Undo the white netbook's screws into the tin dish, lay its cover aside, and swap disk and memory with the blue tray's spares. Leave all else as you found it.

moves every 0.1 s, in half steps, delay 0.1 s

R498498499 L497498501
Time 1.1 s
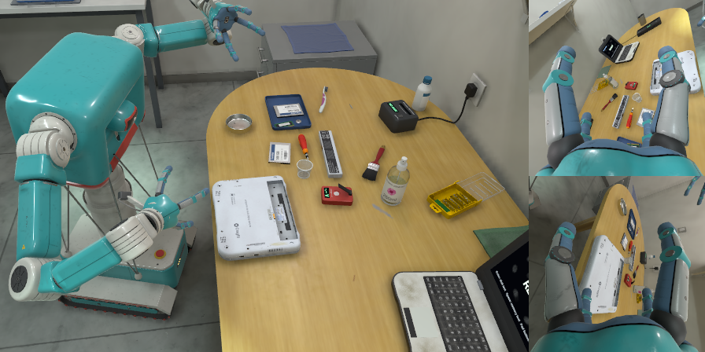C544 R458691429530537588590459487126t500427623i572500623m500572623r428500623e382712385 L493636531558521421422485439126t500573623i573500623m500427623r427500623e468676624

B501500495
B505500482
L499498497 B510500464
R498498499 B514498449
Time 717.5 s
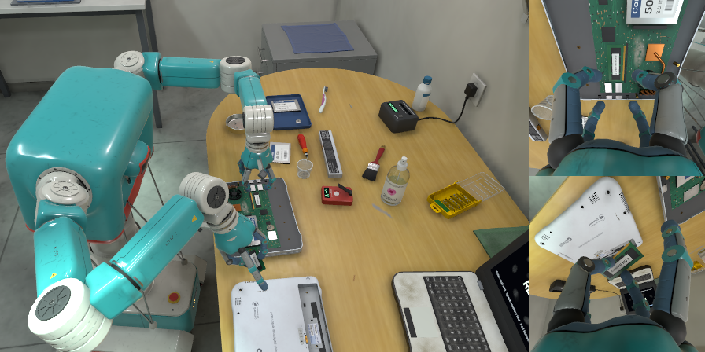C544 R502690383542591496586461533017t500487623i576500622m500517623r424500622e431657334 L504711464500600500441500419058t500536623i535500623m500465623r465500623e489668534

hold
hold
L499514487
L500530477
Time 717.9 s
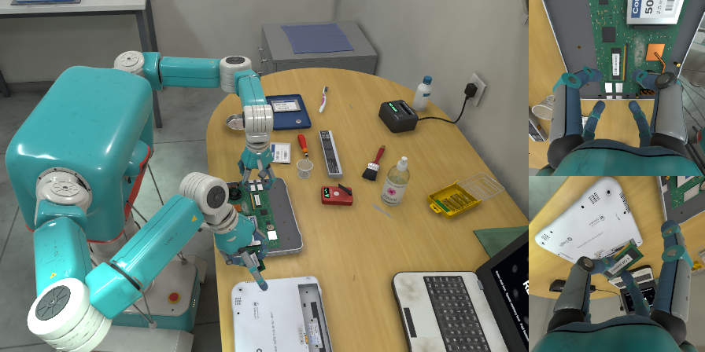C544 R502690383542591496586462533017t500487623i576500622m500517623r424500622e431657334 L504711465500600500441500419058t500536623i535500623m500465623r465500623e489668534

L501536475
L501534479
L499528487
L498524493500502500500
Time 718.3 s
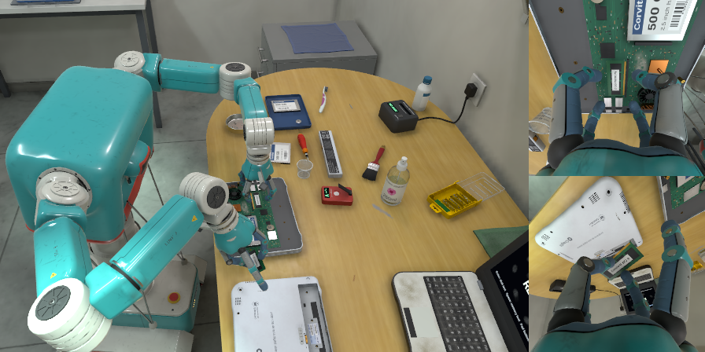C544 R502690383542591496586462533017t500487623i576500622m500517623r424500622e431657334 L505718460500600500441500419058t500536623i535500623m500465623r465500623e488672530

L499520497
L498516499
L497508501
hold
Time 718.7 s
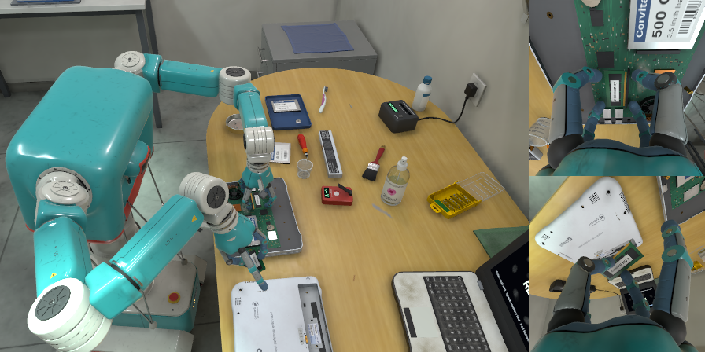C544 R502690383542591496586462533017t500487623i576500622m500517623r424500622e431657334 L505723459500600500441500420058t500536623i535500623m500465623r465500623e488675529

hold
Lt500496500i496500500m500504500r504500500
Lt500495500m500505500r505500500
Lt500495500i496500500r505500500
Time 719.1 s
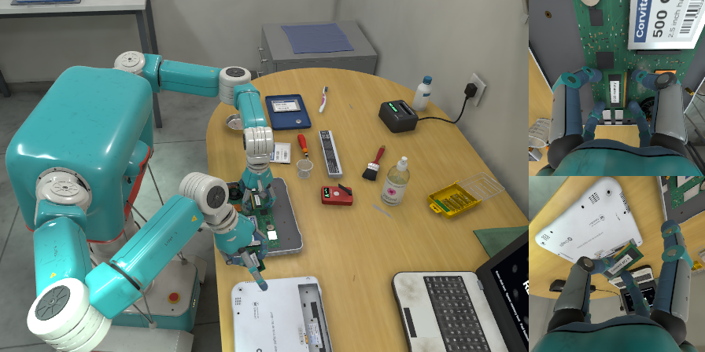C544 R502690383542591496586462533017t500487623i576500622m500517623r424500622e431657334 L505724459500600500440500420057t500535623i535500623m500465623r465500623e488675529

Lt500495500i496500500m500505500r505500500
L500500500t500495500i496500500m500505500r505500500
Lt500499500i496500500r505500500
R499498502 L499500502i496500500m500505500r499500500
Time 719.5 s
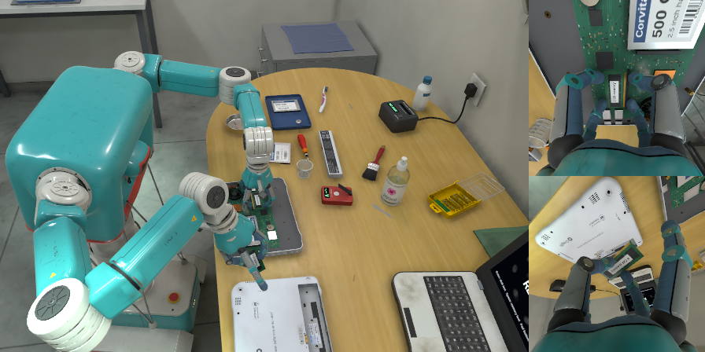C544 R502690383542591496586462533017t500487623i576500622m500517623r424500622e431657334 L505724459500600500440500420046t500530623i531500623m500470623r470500623e488675529

Li496500500m500505500r499500500
Li495500500m500501500
Li495500500
Lt500498499i498500499m500503499r502500499
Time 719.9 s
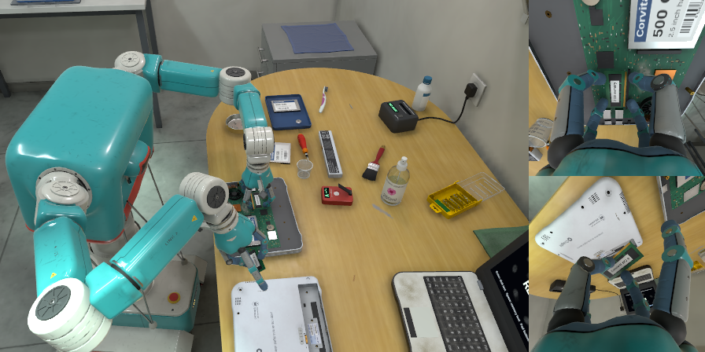C544 R502690383542591496586462533017t500487623i576500622m500517623r424500622e431657334 L505723459500600500440500420045t500530624i529500623m500472624r469500623e488675529

Lt500492498i491500497m500511497r510500497
L497500501500500500500m500510497
Lt500493498i490500497m500511496r510500497
Lt500493498i488500496m500512496r512500497
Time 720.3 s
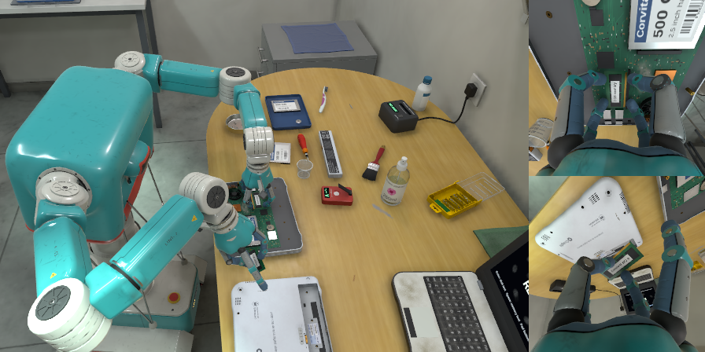C544 R502690383542591496586462533017t500487623i576500622m500517623r424500622e431657334 L505723459500600500441500420042t500528623i528500623m500472623r470500623e488675529

Lt500493497i487500495m500514495r513500496
Lt500492497i486500495m500515494r514500495
Lt500491497i484500494m500516494r516500495
Li483500494m500518493r517500494
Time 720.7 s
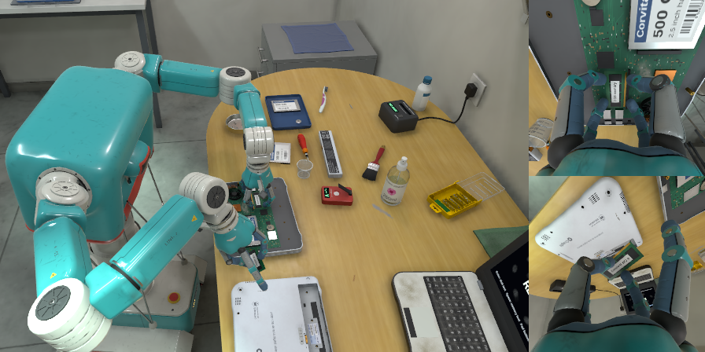C544 R502690383542591496586462533017t500487623i576500622m500517623r424500622e431657334 L505723459500600500441500420041t500527622i528500623m500472623r470500623e488675529

Lt500490496i482500493m500519492r518500493
L497500501501500496500t500489496i480500492m500520492r520500493
L497500501500500494500t500488495i479500491m500522491r521500492
L496498500501500492500t500487495i478500490m500523490r522500491
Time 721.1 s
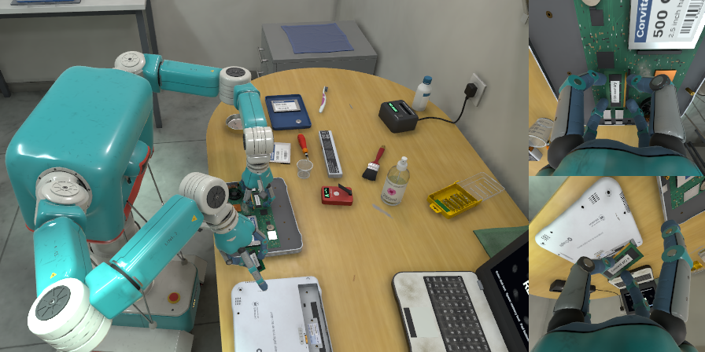C544 R502690383542591496586462533017t500487623i576500622m500517623r424500622e431657334 L505723459501600500441501420041t500527622i528500623m500472623r471500623e488675529

L496498500502500490500t500486495i477500490m500524489r523500491
L496498500502500490500t500485494i475500489m500525488r524500490
L497498501501500492500i475500488m500526487r525500489
Lt500484493i474500487m500527486r526500488
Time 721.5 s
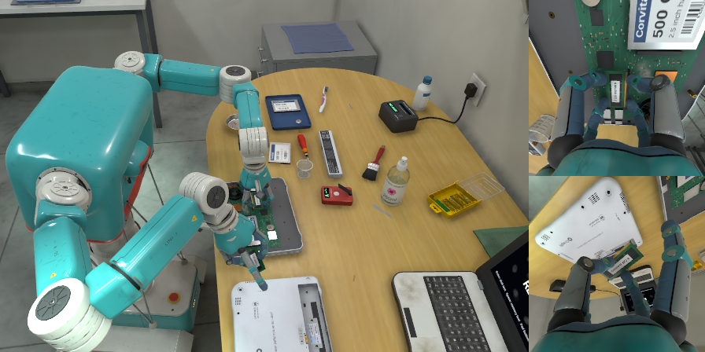C544 R502690383542591496586462533017t500487623i576500622m500517623r424500622e431657334 L505723459506600501441504420040t500526622i527500623m500473623r471500623e488674530

Lt500483492i473500486m500528485r527500487
L498500499501500498500t500482492i472500485m500529484r529500486
Lt500481491i471500484m500530483
Li469500484m500531483r531500485
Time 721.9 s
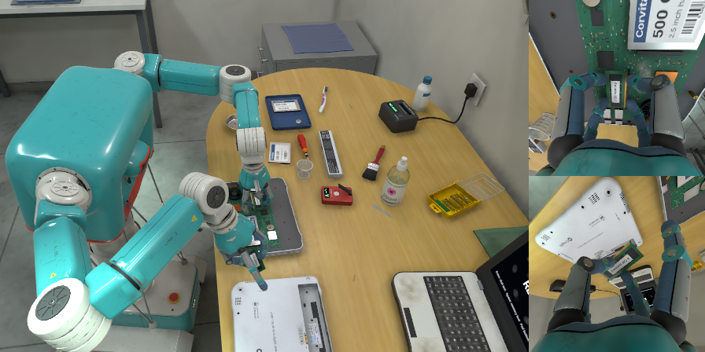C544 R502690383542591496586462533017t500487623i576500622m500517623r424500622e431657334 L505723459508600501441506420040t500526622i527500623m500473623r471500623e488674529

L498498499506500500500t500480490i468500482m500532481r532500483
L499496497511500500500t500483492i473500486m500528485r528500487
L499496497513500500500t500487495i477500490m500523489r523500491
L499494497515500501500t500489496i481500492m500520491r519500492
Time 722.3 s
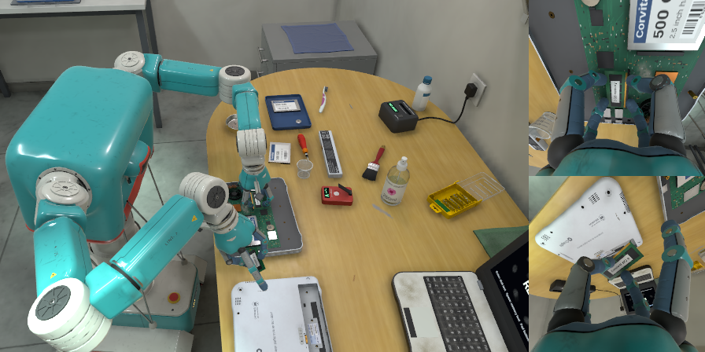C544 R502690383542591496586462533017t500487623i576500622m500517623r424500622e431657334 L505723459508600504441508420040t500526622i527500623m500473624r471500623e488673528

L499494497515500501500t500491497i484500494m500517493r516500494
L499494497515502501500t500493498i486500495m500515494r514500495
L500496496509512499500t500494498i488500496m500513495r509500497
L501498496504522500500t500496499i492500497m500509497r505500498
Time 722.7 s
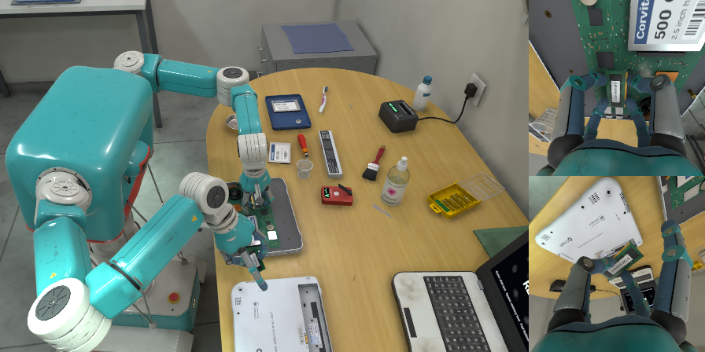C544 R502690383542591496586462533017t500487623i576500622m500517623r424500622e431657334 L505723458506599513440514421040t500527622i527500623m500474623r475500622e486671522

L501498496500530500500
L502498494500536500500t500496499
L502498494500538500500m500508497
L502500494500538500500
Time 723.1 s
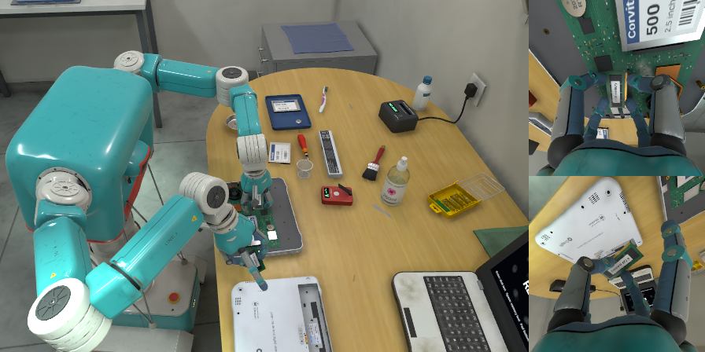C544 R502690383542591496586462533017t500487623i576500622m500517623r424500622e431657334 L506722458509599513426516435039t500526622i525500622m500475623r473500622e486670521

L504498495500538500500i498500500
L504498495498536499500t500496499i498500500m500503499r503500500
L504500500493522506500i498500500
L506502502489508513500m500502500
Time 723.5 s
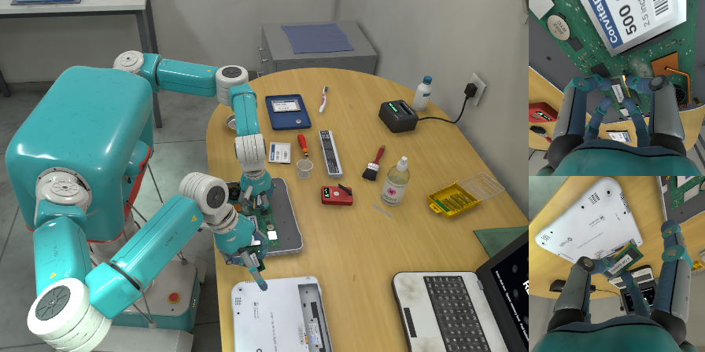C544 R502690383542591496586462533017t500487623i576500622m500517623r424500622e431657334 L507723456512599510411515458029t500524622i519500621m500482620r479500620e486670522

L505502504487500517500
L505502504487498517500
L503500503494498511500t500501500i504500501m500496501r496500501
Lt500506501i511500502m500489502r490500502
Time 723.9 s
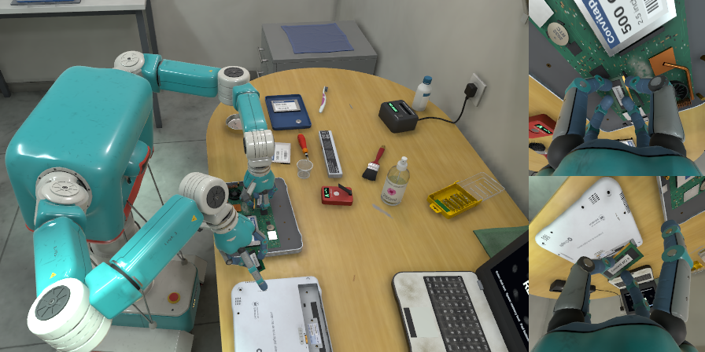C544 R502690383542591496586462533017t500487623i576500622m500517623r424500622e431657334 L507723456502600501408502461027t500524622i518500620m500483620r481500621e487673526

L499498502500498500500t500509501i515500502m500484502r486500502
Lt500509501i513500502m500486502
Lt500507501i509500501r491500501
Lt500502501i505500501r492500502
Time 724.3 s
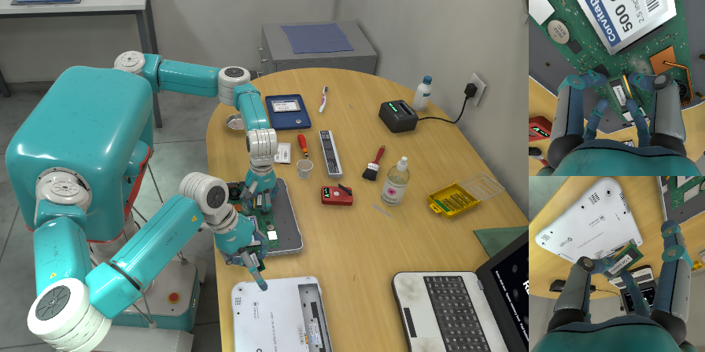C544 R502690383542591496586462533017t500487623i576500622m500517623r424500622e431657334 L507723457500600500408500460048t500532623i530500622m500470622r471500622e487673526

L500500500
Lt500499500i503500501r494500501
Lr494500501
L497498501
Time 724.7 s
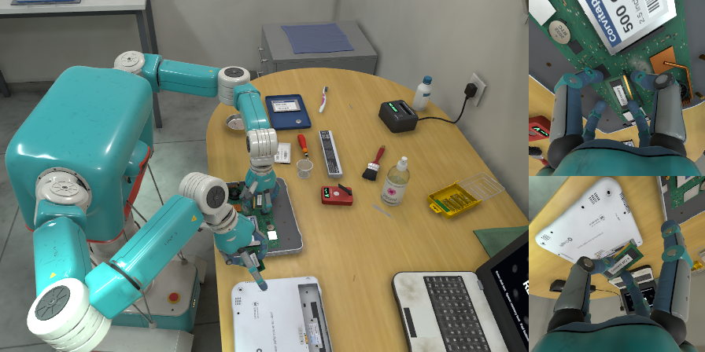C544 R502690383542591496586461533017t500487623i576500622m500517623r424500622e431657334 L507723456500600500408500460054t500534624i533500623m500467623r467500623e487673526

L497496501
L497490501r496500501
L500482500r498500501
L500472500i499500500r502500500
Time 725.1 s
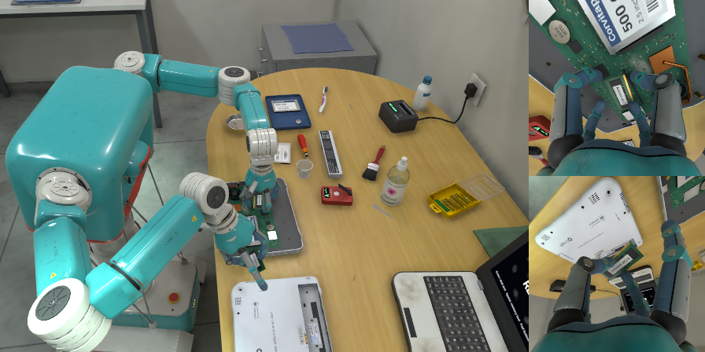C544 R502690383542591496586462533017t500487623i576500622m500517623r424500622e431657334 L507723457500600500408500460054t500533623i535500623m500466623r463500623e487673526

L498466499r504500500
L498464499r504500499
L497476501
hold
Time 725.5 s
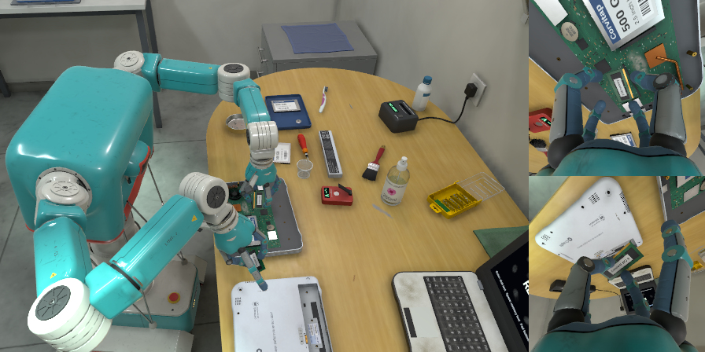C544 R502690383542591496586462533017t500487623i576500622m500517623r424500622e431657334 L507716456500600500408500460054t500533623i534500623m500466623r465500624e487669526

hold
hold
Lt500502501i503500501m500498501r497500501
Lt500512503i514500502m500489503r484500503
Lt500522503i536500500m500475503r461500499
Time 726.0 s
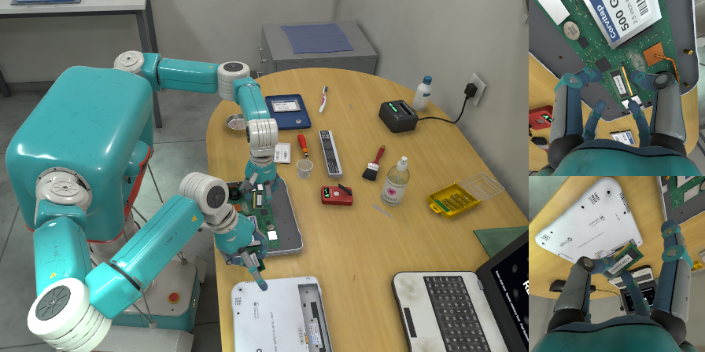C544 R502690383542591496586462533017t500487623i576500622m500517623r424500622e431657334 L507715457500600500408500460056t500535624i536500624m500465624r465500624e487669526

Lt500532500i552500489m500467500r451500492
Lt500528497i547500483m500471497r459500487
Li529500485r478500489
Lr489500492
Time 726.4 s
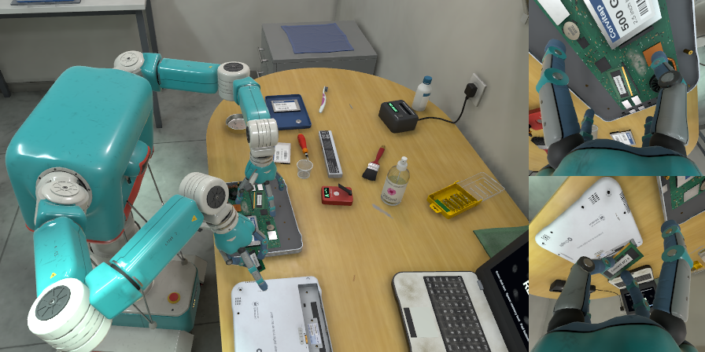C544 R502690383542591496586462533017t500487623i576500622m500517623r424500622e431657334 L507716457500600500408500460123t500568625i587500615m500432625r414500617e487669526

Li506500495r493500494
Li502500498r494500495
L500498500500502500500t500491500m500508500r492500493
L502498501500506500500t500488500m500512500
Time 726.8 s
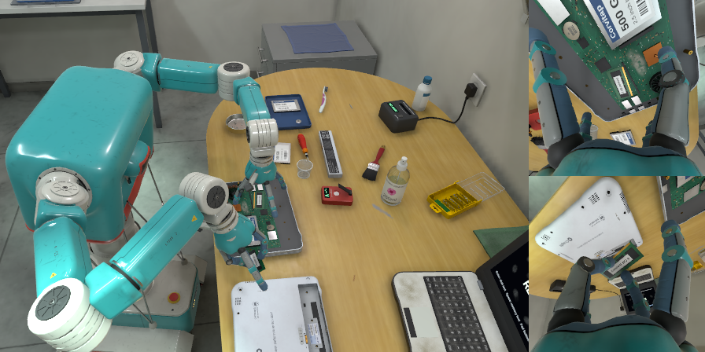C544 R502690383542591496586462533017t500487623i576500622m500517623r424500622e431657334 L507716457500600500408500460126t500572623i595500610m500428623r411500615e487669526

L503498503500510500500t500489500r493500494
L502498505500510500500t500492499m500510499
L502500505500510500500t500494500m500510500
L501500503500510500500t500495500m500511500
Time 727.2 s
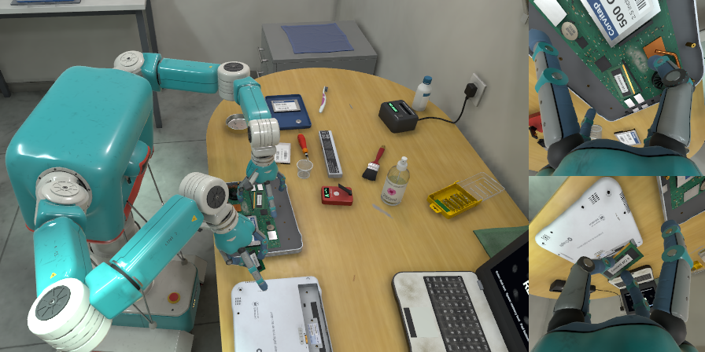C544 R502690383542591496586462533017t500487623i576500622m500517623r424500622e431657334 L508716457500600500406500466103t500558623i594500611m500442623r406500611e487669526

L503500503500510500500t500494500m500511500
L503500503500510500500t500493500m500511500
L503500503500510500500t500493500m500511500
L501498503500510500500t500493500m500512500
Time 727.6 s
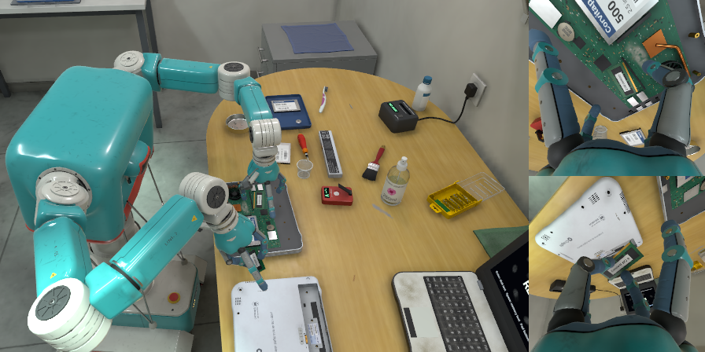C544 R502690383542591496586462533017t500487623i576500622m500517623r424500622e431657334 L509716458500600500404500473083t500551623i594500611m500455623r406500610e488669527

L501498503500510500500t500493500m500512500
L502500505500510500500t500493500m500512500
L502500505500508500500t500490500m500511500
L503498503500508500500t500488500m500506500
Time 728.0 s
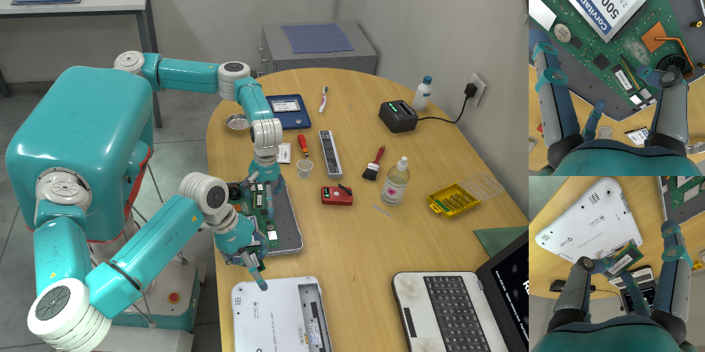C544 R502690383542591496586462533017t500487623i576500622m500517623r424500622e431657334 L510717459500600500402500481060t500542623i594500611m500468624r405500610e488669527

L503498503500510500500t500488500m500505500
L503500503500510500500t500495499m500503499
L503500503500510500500t500496498i502500499m500509497r499500499
L501498503501510498500t500496500i503500498m500501500r498500498
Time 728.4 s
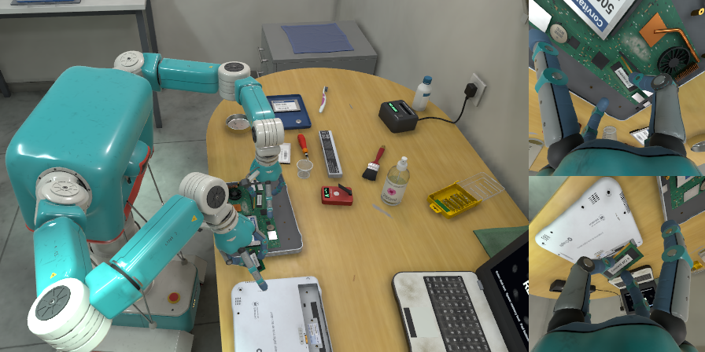C544 R502690383542591496586462533017t500487623i576500622m500517623r424500622e431657334 L511717459499600500401499488043t500530623i594500611m500474623r405500610e488670528

L501498503501510498500t500498500m500502500r499500499
L503498503498510499500t500495499i499500500m500505498r500500499
L503500503498510499500t500498500i501500499m500498500r498500498
L503500503500510500500r497500497
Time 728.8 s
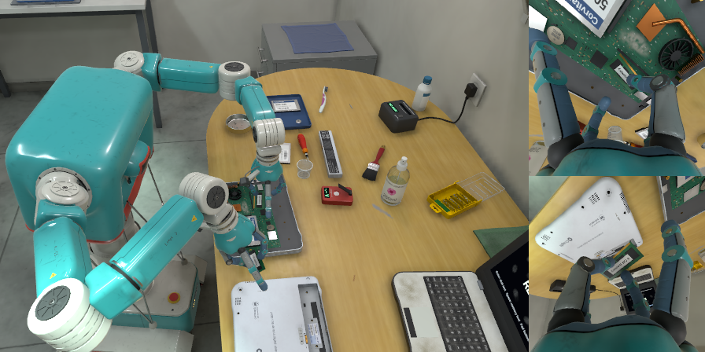C544 R502690383542591496586462533017t500487623i576500622m500517623r424500622e431657334 L512718460500600500400500495033t500526622i594500611m500479622r407500611e488670528

L503500503500510500500t500500501i502500498m500495502r497500497
L501498503500510500500i503500497r497500497
L500498504500506500500
Li502500498
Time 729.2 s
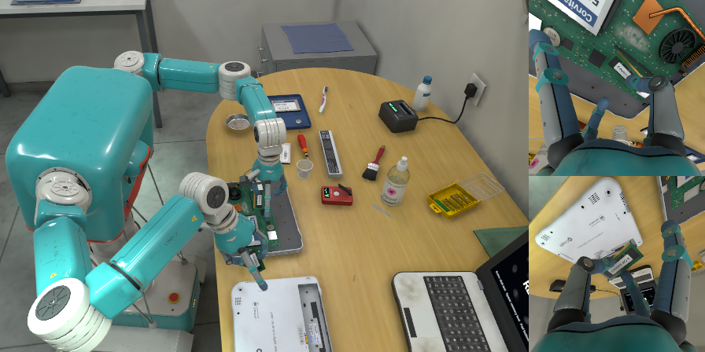C544 R502690383542591496586462533017t500487623i576500622m500517623r424500622e431657334 L512718461500600500400500503037t500525623i593500611m500475623r407500612e488670529

L500498500500502500500
hold
Li502500498
L497504501
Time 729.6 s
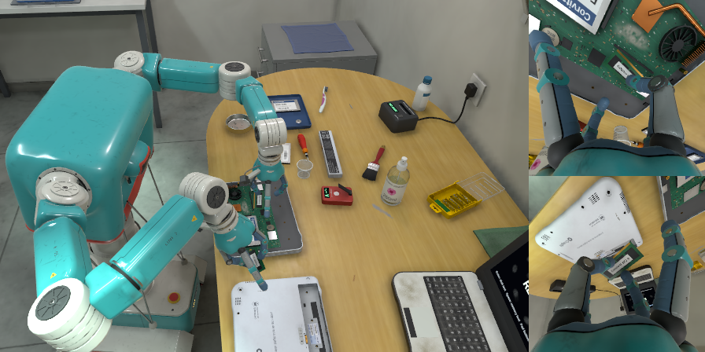C544 R502690383542591496586462533017t500487623i576500622m500517623r424500622e431657334 L512718461500600500400500504038t500525623i593500612m500475623r407500612e488670529

L496516500i502500498
L496522499i504500496
L498518499
L499510502
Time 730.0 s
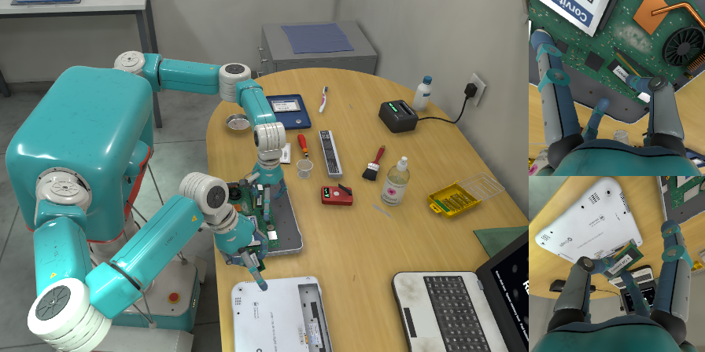C544 R502690383542591496586462533017t500487623i576500622m500517623r424500622e431657334 L512722460500600500400500504038t500525623i592500612m500475623r407500612e488672529

L501502503
L504498501
L508498501
L510498502
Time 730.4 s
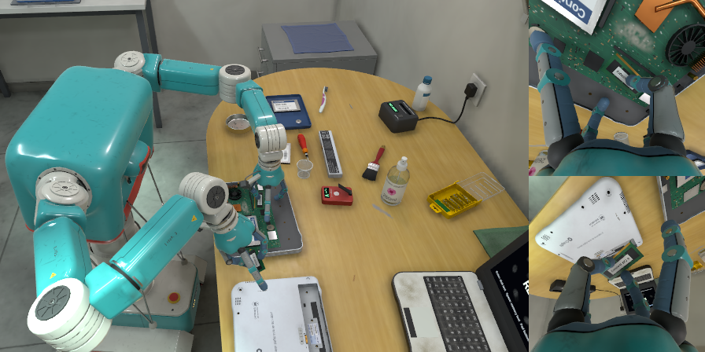C544 R502690383542591496586462533017t500487623i576500622m500517623r424500622e431657334 L513723461500600500400500504038t500526623i592500612m500475623r407500612e488673529

L510498502
L509498504
L507498503
L502492501
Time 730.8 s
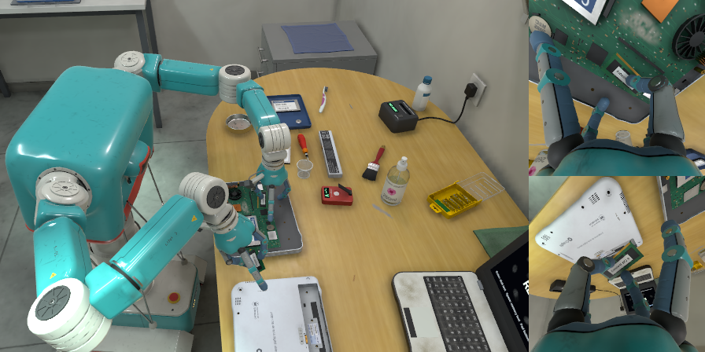C544 R502690383542591496586462533017t500487623i576500622m500517623r424500622e431657334 L515723461500600500400500504038t500526623i592500612m500475623r407500612e488673528

L498480499
L489474500
L476474502
L475482504
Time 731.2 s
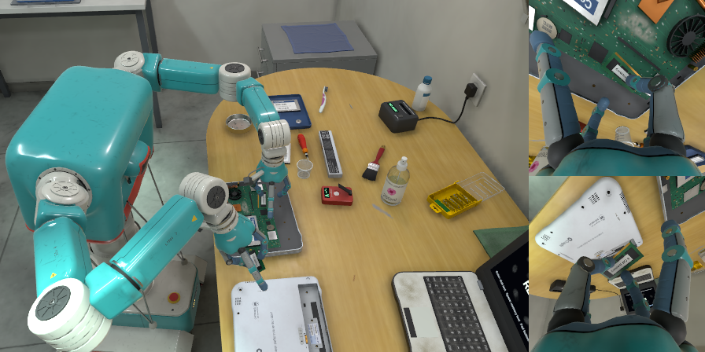C544 R502690383542591496586462533017t500487623i576500622m500517623r424500622e431657334 L514720461500600500400500504038t500525623i592500612m500475623r407500612e488671529

L487490501
hold
L498496499
hold
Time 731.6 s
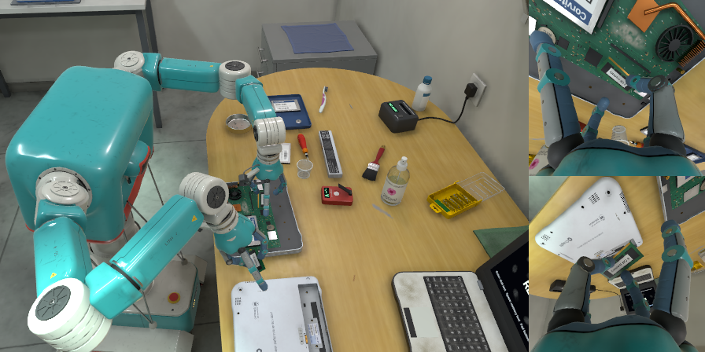C544 R502690383542591496586462533017t500487623i576500622m500517623r424500622e431657334 L512718462500600500400500504038t500525623i592500612m500475623r407500612e488670530

L494502500500498500500
L487510500500494500500
L487514501
L491514501
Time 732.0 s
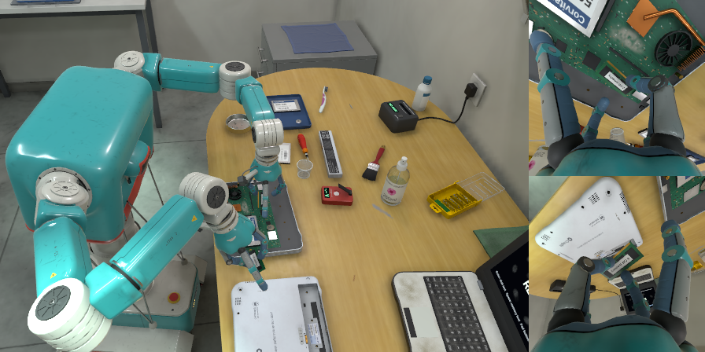C544 R502690383542591496586462533017t500487623i576500622m500517623r424500622e431657334 L510720461500600500400500501038t500525623i592500612m500475623r407500612e488671530

L497514501
L498514499
L498510499
L498504499
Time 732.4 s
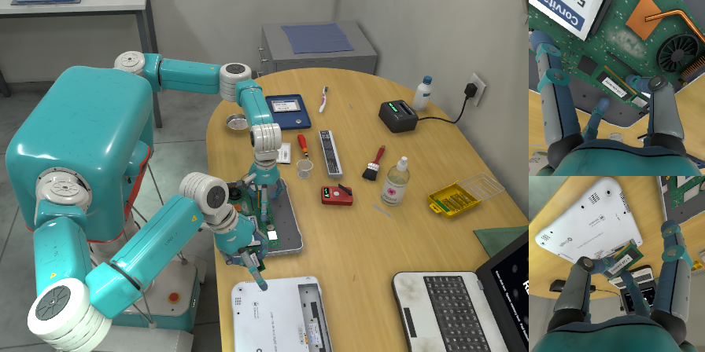C544 R502690383542591496586462533017t500487623i576500622m500517623r424500622e431657334 L510723461500600500400500501038t500525623i592500612m500475623r407500612e488673531

hold
Lt500496500m500505500
Lm500506500
Lt500495500
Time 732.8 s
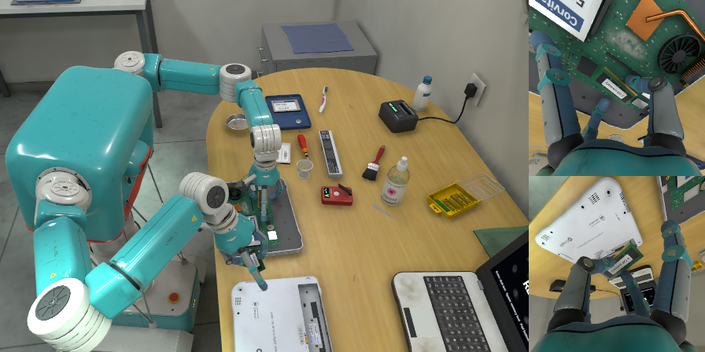C544 R502690383542591496586462533017t500487623i576500622m500517623r424500622e431657334 L510724461500600500400500501034t500524623i592500612m500476624r407500612e488673531

Lt500495500m500506499
Lt500496500m500506499
Lt500495500m500501500
Lt500495500
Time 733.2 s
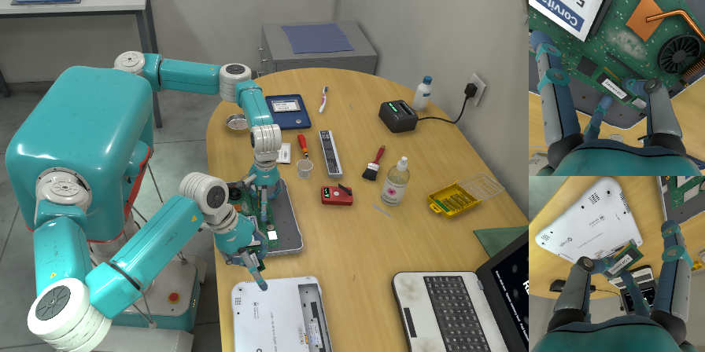C544 R502690383542591496586462533017t500487623i576500622m500517623r424500622e431657334 L510724461500600500400500501025t500519623i592500612m500481624r407500612e488673531

Lt500498499m500505498
Lt500496497i502500498m500511495r498500498
Li501500500r501500500
Lt500496498i499500501r501500501
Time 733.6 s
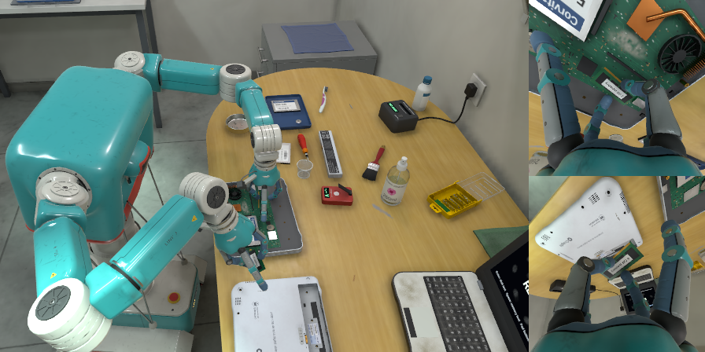C544 R502690383542591496586462533017t500487623i576500622m500517623r424500622e431657334 L510724461500600500400500501021t500516622i592500612m500481623r408500612e488673531

Lt500497499i498500501m500511495r502500501
Lt500496498i496500503m500513494r502500501
Lt500495498i495500503m500514494r503500502
Li494500504r506500504
